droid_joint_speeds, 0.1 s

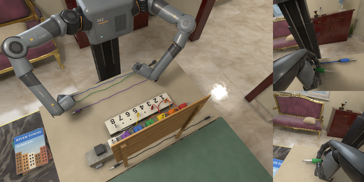R joints 71 89 -118 98 -84 76 42, 281 -466 863, -1 -43 -90, -96 25 -11, 0, tips 16 33 108, 25 55 109, 6 44 65, -13 42 58. L joints 80 45 -117 103 -65 68 84, 266 138 863, -6 40 -92, 95 30 7, 0, tips 14 -34 107, 25 -54 109, 6 -45 65, -13 -42 58. Torso joints 723. Base. Camera 931 -297 1896, -44 26 -86, 47 88 3

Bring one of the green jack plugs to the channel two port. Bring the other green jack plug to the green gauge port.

[0.30, 0.34, 0.20, 0.45, -0.02, 0.18, 0.40, 1.00, 0.001, 0.011, -0.005, 0.000, 0.000, 0.000, 0.000, 0.005, -0.012, 0.000, 0.000, 0.000, 0.07, 0.47, 0.22, 0.20, 0.32, 0.07, -0.16, 1.00, -0.003, 0.019, 0.010, 0.000, -0.020, 0.015, 0.000, 0.000, 0.000, 0.000, 0.000, 0.000, 0.000, 0.000, 0.000, 0.00]
